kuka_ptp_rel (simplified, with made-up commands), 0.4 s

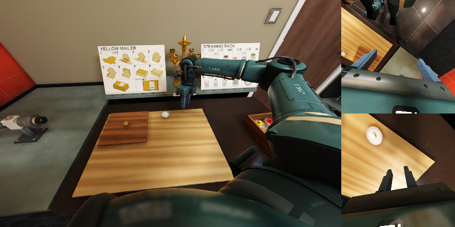R joints 96 60 -100 89 -87 86 9, 492 -358 115, 0 0 -100, 35 -94 0, 32. L joints 4 136 39 114 150 -99 45, 263 235 419, 0 0 -100, 0 100 0, 110. Torso joints 334. Base. Head -30 42. Camera 102 -42 489, 64 -37 -67, -50 -87 0

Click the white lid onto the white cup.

R: PTP_REL {A1 -4.12, A2 -16.09, A3 0.80, A4 -13.52, A5 -0.21, A6 -2.53, A7 3.52}
